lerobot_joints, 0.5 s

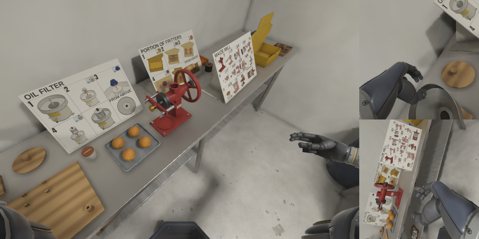R joints 90 51 -61 56 110 -91 21, 421 -446 981, 13 99 -8, 84 -16 -52, 42, tips 15 18 124, 24 75 125, 6 76 125, -10 40 66, -21 39 59. L joints 75 62 13 36 34 -79 -71, 334 774 961, 20 5 -98, -95 -24 -21, 30, tips 15 -25 124, 23 -69 126, 6 -70 125, -10 -40 66, -22 -39 60. Torso joints 620. Base. Head 0 50. Camera 109 1 1477, 64 0 -77, 0 -100 0
{"right_j1.pos": 90.1, "right_j2.pos": 50.5, "right_j3.pos": -60.7, "right_j4.pos": 56.2, "right_j5.pos": 110.0, "right_j6.pos": -91.3, "right_j7.pos": 20.6, "right_grip.pos": 44, "right_thumb_x.pos": 14.8, "right_thumb_y.pos": 18.0, "right_thumb_z.pos": 124.3, "right_index_x.pos": 23.6, "right_index_y.pos": 75.4, "right_index_z.pos": 125.2, "right_middle_x.pos": 6.2, "right_middle_y.pos": 75.6, "right_middle_z.pos": 125.0, "right_ring_x.pos": -9.9, "right_ring_y.pos": 40.1, "right_ring_z.pos": 66.2, "right_little_x.pos": -21.5, "right_little_y.pos": 39.5, "right_little_z.pos": 59.4, "left_j1.pos": 75.5, "left_j2.pos": 62.2, "left_j3.pos": 13.3, "left_j4.pos": 35.7, "left_j5.pos": 34.2, "left_j6.pos": -79.3, "left_j7.pos": -70.7, "left_grip.pos": 31, "left_thumb_x.pos": 15.1, "left_thumb_y.pos": -24.7, "left_thumb_z.pos": 124.0, "left_index_x.pos": 23.3, "left_index_y.pos": -69.2, "left_index_z.pos": 125.6, "left_middle_x.pos": 6.4, "left_middle_y.pos": -69.6, "left_middle_z.pos": 125.3, "left_ring_x.pos": -9.8, "left_ring_y.pos": -40.3, "left_ring_z.pos": 65.9, "left_little_x.pos": -21.5, "left_little_y.pos": -39.2, "left_little_z.pos": 59.5, "t1.pos": 620.1, "forward.pos": 0.0, "left.pos": 0.0, "turn_left.pos": 0.0, "pan.pos": 0.1, "tilt.pos": 49.9}

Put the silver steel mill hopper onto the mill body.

{"right_j1.pos": 90.1, "right_j2.pos": 50.5, "right_j3.pos": -60.7, "right_j4.pos": 56.2, "right_j5.pos": 110.0, "right_j6.pos": -91.3, "right_j7.pos": 20.6, "right_grip.pos": 44, "right_thumb_x.pos": 15.0, "right_thumb_y.pos": 18.0, "right_thumb_z.pos": 124.3, "right_index_x.pos": 24.4, "right_index_y.pos": 75.3, "right_index_z.pos": 125.2, "right_middle_x.pos": 6.1, "right_middle_y.pos": 75.7, "right_middle_z.pos": 124.9, "right_ring_x.pos": -10.0, "right_ring_y.pos": 40.1, "right_ring_z.pos": 65.6, "right_little_x.pos": -20.9, "right_little_y.pos": 39.6, "right_little_z.pos": 58.9, "left_j1.pos": 75.6, "left_j2.pos": 61.1, "left_j3.pos": 13.6, "left_j4.pos": 34.3, "left_j5.pos": 34.5, "left_j6.pos": -77.3, "left_j7.pos": -72.6, "left_grip.pos": 29, "left_thumb_x.pos": 15.2, "left_thumb_y.pos": -26.0, "left_thumb_z.pos": 124.0, "left_index_x.pos": 23.3, "left_index_y.pos": -66.6, "left_index_z.pos": 125.6, "left_middle_x.pos": 6.3, "left_middle_y.pos": -67.7, "left_middle_z.pos": 125.3, "left_ring_x.pos": -9.9, "left_ring_y.pos": -40.3, "left_ring_z.pos": 65.9, "left_little_x.pos": -21.1, "left_little_y.pos": -38.8, "left_little_z.pos": 59.3, "t1.pos": 620.2, "forward.pos": 0.0, "left.pos": 0.2, "turn_left.pos": 0.0, "pan.pos": 0.1, "tilt.pos": 49.9}
